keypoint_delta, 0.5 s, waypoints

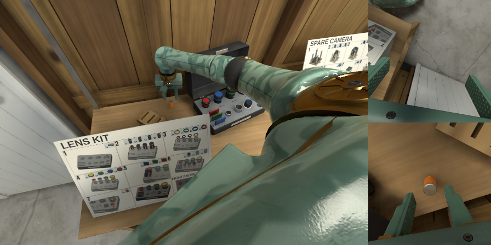R -64 569 544, 0 100 1, -100 0 -8, 42. L -414 317 -12, 0 100 -1, -91 -1 -42, 110. Base. Head -42 55. Camera 1444, 0 82 57, 100 0 0

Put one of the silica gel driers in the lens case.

R499534504 L500500500 B500500500 E501500
